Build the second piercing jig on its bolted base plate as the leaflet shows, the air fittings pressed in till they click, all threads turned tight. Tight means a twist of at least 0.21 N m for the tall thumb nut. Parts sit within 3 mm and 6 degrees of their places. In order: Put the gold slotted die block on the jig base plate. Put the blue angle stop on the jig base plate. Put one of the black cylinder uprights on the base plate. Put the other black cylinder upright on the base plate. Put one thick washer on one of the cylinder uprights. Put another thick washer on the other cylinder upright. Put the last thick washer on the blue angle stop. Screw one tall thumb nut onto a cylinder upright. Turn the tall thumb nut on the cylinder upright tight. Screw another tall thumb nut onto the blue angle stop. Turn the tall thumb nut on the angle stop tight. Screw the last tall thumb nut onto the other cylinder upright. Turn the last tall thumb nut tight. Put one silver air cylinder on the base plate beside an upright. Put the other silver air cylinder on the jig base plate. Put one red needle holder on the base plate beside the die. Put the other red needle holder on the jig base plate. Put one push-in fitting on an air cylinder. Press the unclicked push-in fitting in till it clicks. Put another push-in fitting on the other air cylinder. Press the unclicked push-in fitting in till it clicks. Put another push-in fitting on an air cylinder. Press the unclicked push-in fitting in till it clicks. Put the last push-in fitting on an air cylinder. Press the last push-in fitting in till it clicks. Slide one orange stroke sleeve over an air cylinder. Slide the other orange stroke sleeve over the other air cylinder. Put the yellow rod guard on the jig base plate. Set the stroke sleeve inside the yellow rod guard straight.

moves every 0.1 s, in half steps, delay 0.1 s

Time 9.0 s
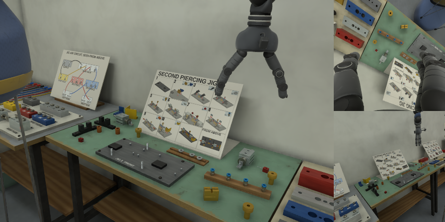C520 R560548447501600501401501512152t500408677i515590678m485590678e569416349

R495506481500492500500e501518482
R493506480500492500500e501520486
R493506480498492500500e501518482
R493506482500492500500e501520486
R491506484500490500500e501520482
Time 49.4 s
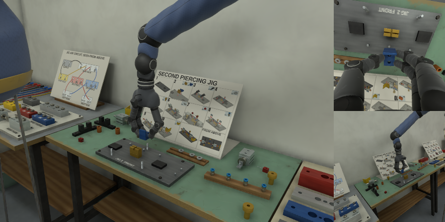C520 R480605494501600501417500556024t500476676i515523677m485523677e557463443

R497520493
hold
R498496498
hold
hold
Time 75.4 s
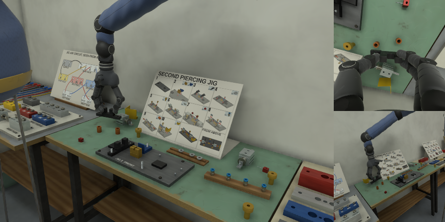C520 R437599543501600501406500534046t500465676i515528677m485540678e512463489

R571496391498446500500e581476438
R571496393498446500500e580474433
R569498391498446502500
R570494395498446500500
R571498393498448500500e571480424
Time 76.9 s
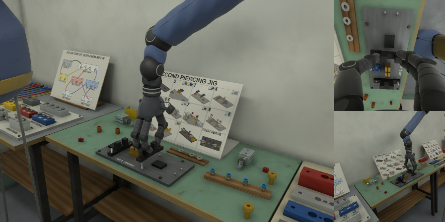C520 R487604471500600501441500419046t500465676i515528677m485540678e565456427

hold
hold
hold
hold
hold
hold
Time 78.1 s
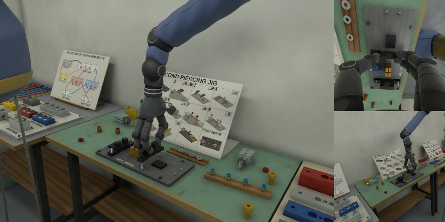C520 R488605471498600500442499418046t500465676i515528677m485540678e566458424

Re505520483
R496498499e506522481
R496498499e503520484
R498500498e505518483
R498502498e503516486
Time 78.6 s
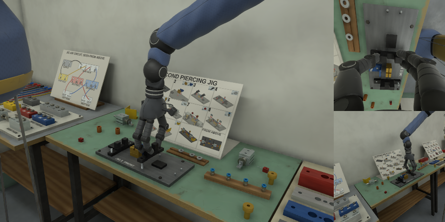C520 R488606472497600500442498418046t500465676i515528677m485540678e567463421

R498508498e501510494
R498490502e501496496
hold
hold
hold
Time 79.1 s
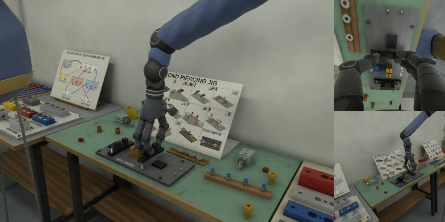C520 R488606472497600500442498418046t500465676i515528677m485540678e567465420

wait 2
R498494498
hold
R496492497
R497492495
hold
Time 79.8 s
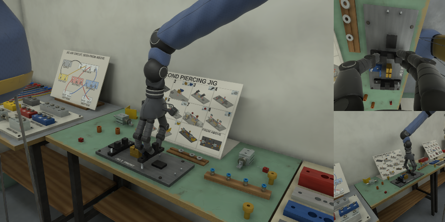C520 R488606472497600500442498418046t500465676i515528677m485540678e567464420

hold
R498498498
R498500498
hold
R496498499
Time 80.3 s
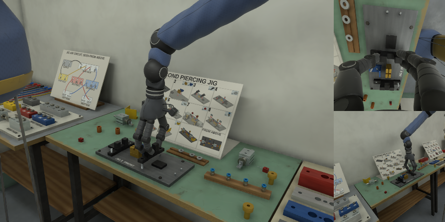C520 R488606471497600500442498418046t500465676i515528677m485540678e567465419

R496502499
R496506497
R498506498
R498506498
R496504499
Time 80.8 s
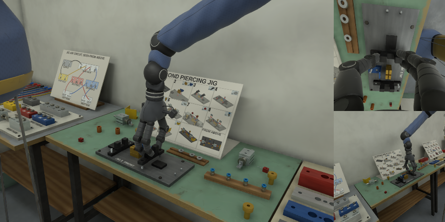C520 R488608471497600500442498418046t500465676i515528677m485540678e567466420

R496502499
R498500498
R498498498
R496498497
R496498497
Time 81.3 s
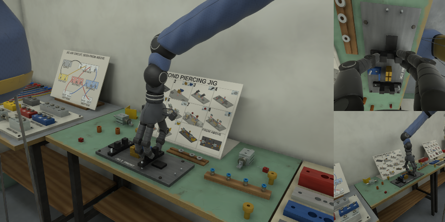C520 R488610471497600500442499418046t500465676i515528677m485540678e567467420

R498500498
R498504498
R496506499
R496506499
R496504499
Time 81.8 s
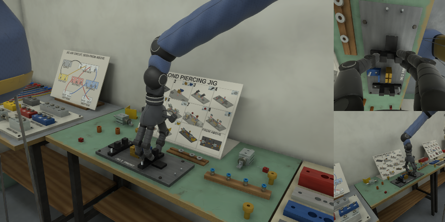C520 R488612471498600500442499418046t500465676i515528677m485540678e566468421

R498498498
R498494498
hold
Rt500518495i500499500
hold
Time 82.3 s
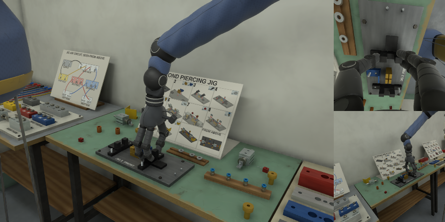C520 R488612471498600500442499418046t500465676i515528678m485540678e567469420

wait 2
R496498499t500510497m500486497
Rt500501500i500499500m500499500
R498496498t500499500i500501500m500501500
Rt500498500i500503500m500502500
Rt500497500i500505500m500503500
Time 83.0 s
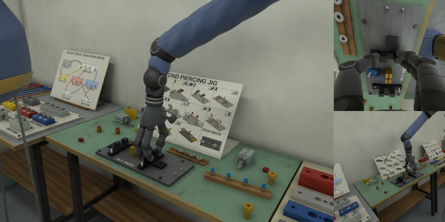C520 R488612471498600500442499418049t500464676i515528678m485542679e567469420

Rt500493500i500512500m500506500
Rt500492500i500517500m500507499
Ri500517500m500503499
Ri500509500m500498500
Ri500501500m500495500
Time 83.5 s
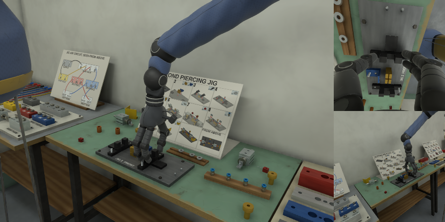C520 R488612471497600500442498418069t500455676i515545678m485549678e567469420

Ri500497500
hold
R498486500i500498500
R498460500
R496442497
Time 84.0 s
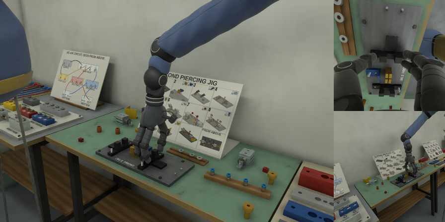C520 R488612471497600500442498418068t500454676i515545678m485544678e567468420

R496436497498500498500
R496448497499500496500
R498474500
hold
hold
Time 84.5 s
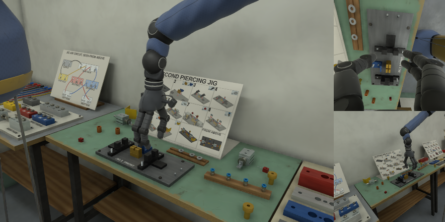C520 R488599471499600500442500418067t500454676i515545678m485544678e568462418

hold
R496496499t500498501i500501501m500502501
Rt500488504i500511503m500512503
Rt500476504i500528503m500528503
Rt500465501i500533501m500533501
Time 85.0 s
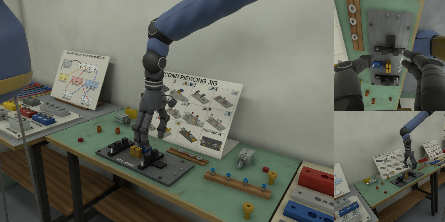C520 R488599471499600500442499418075t500450678i515548679m485548679e568462418

Rt500470498i500529498m500529498
Ri500520496m500520496
Rt500488496
hold
Rt500497499i500502500
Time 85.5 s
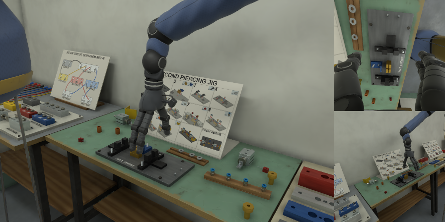C520 R488599471499600500442499418152t500411678i515588678m485588678e568462418

R498496498t500508500i500492500m500492500
R498492498t500513500i500487500m500488500
R500488500t500512500i500489500m500488500e501490496
R502486500t500509500i500489500m500489500
R504488499t500507500i500489500m500489500
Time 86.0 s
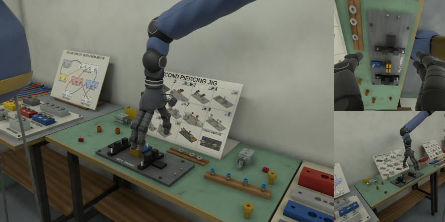C520 R488598471499600500442499418135t500420677i515578678m485578678e568461418

R508490500t500506500i500489500m500489500
R512492502t500506500i500489500m500489500
R514494503500498500500t500507500i500489500m500488500
R514496501t500508500i500489500m500488500
R516496501t500508500i500489500m500488500
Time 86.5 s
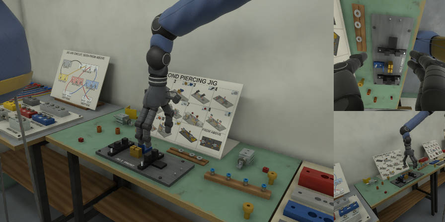C520 R492596472499600500443499418108t500431677i515561678m485561678e569459415

R520498504500498498500t500509499i500488499m500488497
R522498504t500509500i500488494m500488492
R522498504500498500500t500509500i500488488m500487486
R524496504500498500500t500509500i500487484m500488485
R524496502t500510496i500489488m500489490
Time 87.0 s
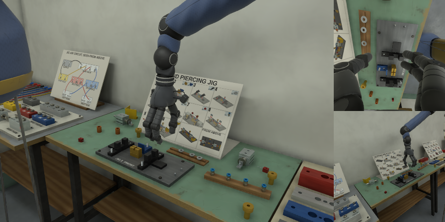C520 R498596473499600500444499417074t500444677i515541672m485540670e570459411

R526498503500498498500t500512490i500490494m500490496
R528498505t500512485i500491498m500494499
R528496505500498500500t500512487i500494500m500495500e506492481
R528496505500498500500t500510492i500495500m500496500
R529496506500498500500t500507497
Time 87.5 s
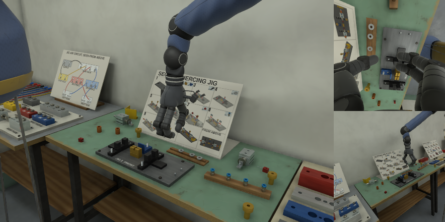C520 R506596475499600500446499416040t500463662i515526660m485526660e572458406

R530498504500496500500t500506499m500498500
R530498504t500505500
R529496506500498498500
R528496505t500504499i500498499m500498499
R528500503500498498500t500502500i500499500m500499500
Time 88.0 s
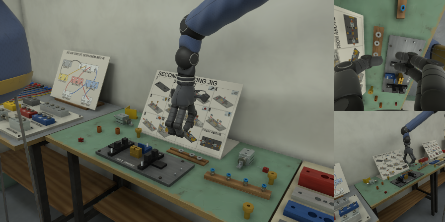C520 R515596476499600500448499415027t500473659i515523660m485523660e573457402

R530502504t500502499i500498499m500498499
R528504505502498500500t500501500i500501500m500501500
R526508505502498500500i500501500
R524512504500498498500m500501501e500500500
R520514504500498498500
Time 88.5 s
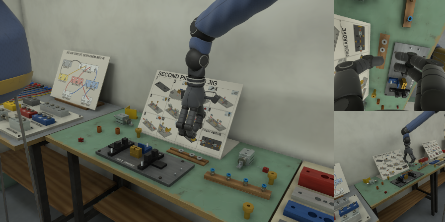C520 R524598478500600500450500414024t500476658i515522660m485522660e573458398

R516514503
R512516500500498500500
R510516500
R508518500
R504516501
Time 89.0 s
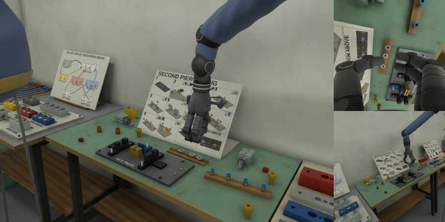C520 R529603479500600500451500413024t500476658i515523660m485523660e573459399

R502514500
R502514500
R500514498
R500512498
R500510500
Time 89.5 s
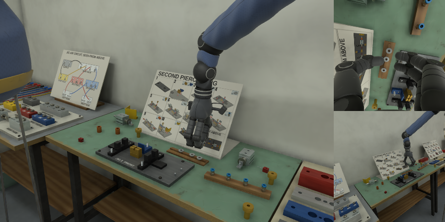C520 R530608479500600500451500413024t500476658i515523660m485523660e573461400

R498508500
R498506498
R498504498
hold
hold
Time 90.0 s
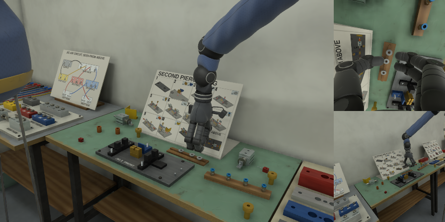C520 R531611479500600500451500413024t500476658i515523660m485523660e573462401

hold
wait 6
R498520500t500501500m500499499
R500544502t500505498i500497499m500496498e494520521
R500546500t500502499i500499499m500498499e494520521
R500536500502498498500t500505498i500496499m500496499e496518511
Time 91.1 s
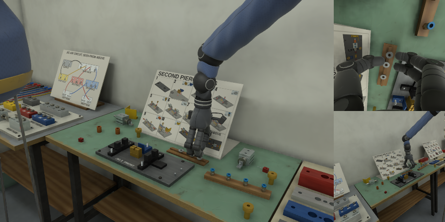C520 R531618480500600500451500413020t500479657i515521659m485521659e572464404

R498518498t500498501i500501501m500501501e497512506
Rt500501500i500498500m500498500e500502500
Rt500498502i500500501m500501501
Rt500499501i500500501
Rt500503501i500497501m500497501
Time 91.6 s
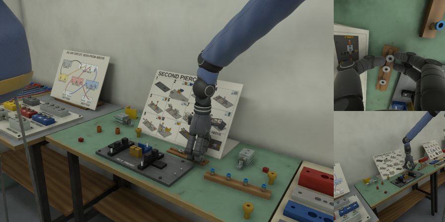C520 R531622479501600500452501412018t500479658i515520660m485520660e571466405

Rt500505500i500495500m500496500
Ri500495500m500495500
Rt500504500i500495500m500495500
Rt500500501i500498500m500495500
Rt500498500i500500499m500495500
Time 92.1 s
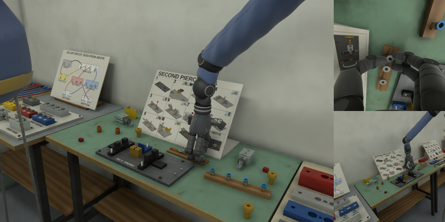C520 R531622479501600500452501412008t500484659i515515660m485514660e571466405

Rm500495500
Ri500501500m500495500
Rt500502499i500499500m500500499
Rt500505498i500497499m500500498
Rt500506500i500495500m500498500
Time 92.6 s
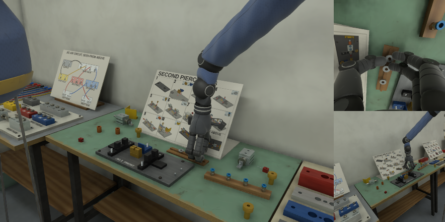C520 R531622479501600500452501412007t500482658i515515660m485509660e571466405

Rt500501500i500499500m500499501
Rt500502498i500497498m500498499
Rt500504497i500496497m500497498
Rt500503498i500497498m500498499
Rm500499500
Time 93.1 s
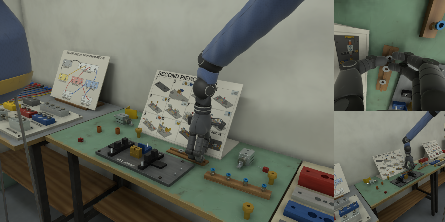C520 R531622479501600500452501412006t500483659i515515660m485508659e571466405

hold
hold
R498476498
R493452497500498500500
R474440489500486500500
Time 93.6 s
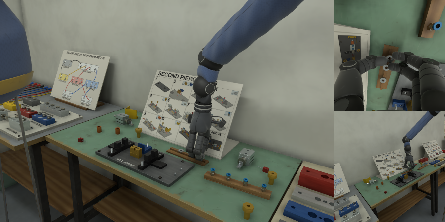C520 R531618479501600501452501412005t500483659i515515660m485508659e572465405

R449444480500472500500
R422466473500458500500i500496498e498486512
R405488466498446498500t500504498
R397498464498440498500e493522529
R396500460500440500500e492532521
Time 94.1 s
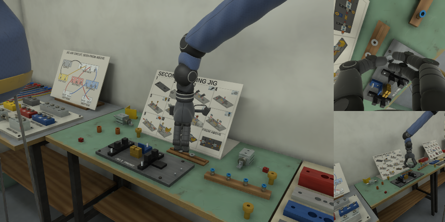C520 R512609473501600501488501401005t500484659i515515660m485508659e572461405

R396498460500442502500e490524531
R398498460500442500500
R405500464500446500500
R418502470500454502500
R447516480500470502500
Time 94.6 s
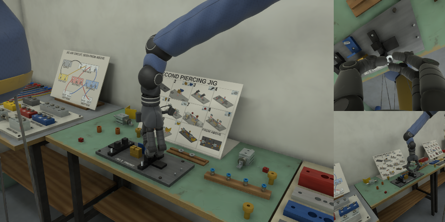C520 R485610463501600502541501409005t500484659i515515660m485508659e568468417

R474530489500486500500
R489522496
hold
hold
hold
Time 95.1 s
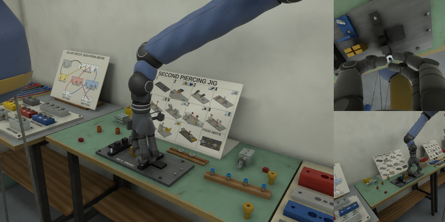C520 R480615461501600502550501414005t500484659i515515660m485508659e565473423

hold
hold
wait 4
R496500501498500502500
hold
R498500500
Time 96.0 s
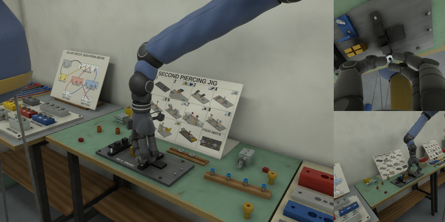C520 R479615461500600501550501414005t500484659i515515660m485508659e565473423

R498502498
R498502498
R496502499
hold
R498502500t500503498m500500501
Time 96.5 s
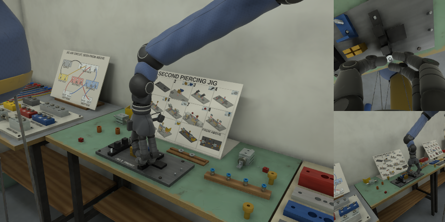C520 R479616461500600501550501414005t500484659i515515660m485508659e565474423

R498506500e502498498
R498508500m500501500
R498508500i500497498m500501500
R498508500i500496498
R498506500t500502499
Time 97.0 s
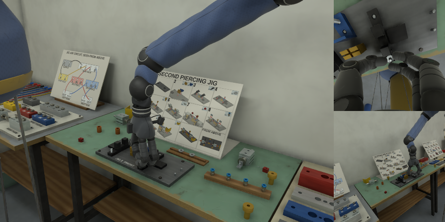C520 R479618461500600501550501414005t500484658i515516660m485508660e564474424

R498504498
hold
Rt500503498i500496498m500500501
hold
hold
R498498500i500495498
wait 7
Rt500502499i500497498
Rt500501500i500499500
R498500500t500499500i500501500m500501500
Rt500497500i500503500m500503500
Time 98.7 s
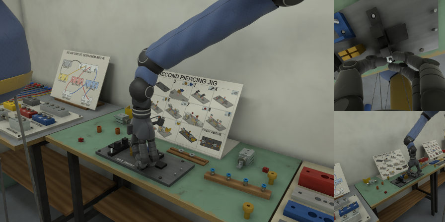C520 R479619461500600501550501414005t500484658i515516660m485508660e564475424

Rt500496500i500504500m500504500
Rt500495500i500505500m500506500
Rt500496500m500514501
R498498498i500502500m500514501
hold
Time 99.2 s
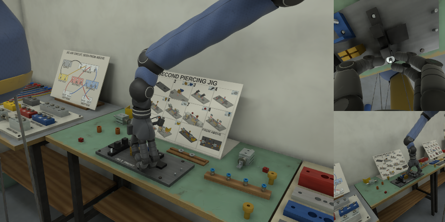C520 R479619461500600501550501414019t500478658i515521660m485518660e564475424

Rm500502500
Rm500498500
hold
R498492500
R498474500
R502454500500502500500
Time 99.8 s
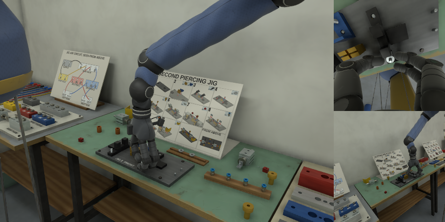C520 R479618461500600501550501414022t500477658i515521660m485521660e565474424

R519446510500514500500
R539450521500528500500
R563472534498542500500
R577490543498552500500e516478460
R585496546498558500500
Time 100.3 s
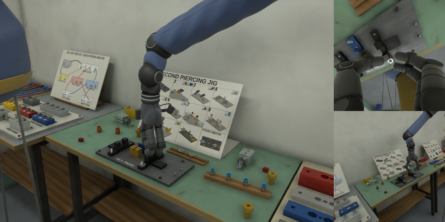C520 R491608467499600501526501404022t500477658i515521660m485521660e569466414

R585498548500558498500
R585498546500558498500
R581496544500556498500
R574496538500550498500e505492487
R563498534500544498500
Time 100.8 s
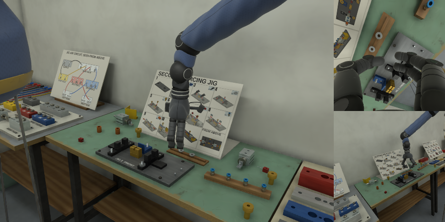C520 R513608479500600500476500403022t500477658i515521660m485521660e571465408

R544508527500532498500
R528516515500520498500
R511510506
hold
R496498499
